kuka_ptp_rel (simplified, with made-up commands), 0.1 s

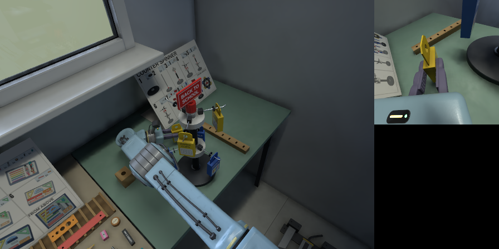R joints 3 85 -18 42 -91 117 -92, 646 -267 69, -51 -84 -18, -86 52 0, 18. Torso joints 466. Base. Camera 128 137 738, 53 -50 -69, -73 -68 -8

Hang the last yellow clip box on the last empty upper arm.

PTP_REL {A1 -0.62, A2 -2.66, A3 0.25, A4 3.77, A5 -0.19, A6 -2.00, A7 1.66}
GRIP(0.3)
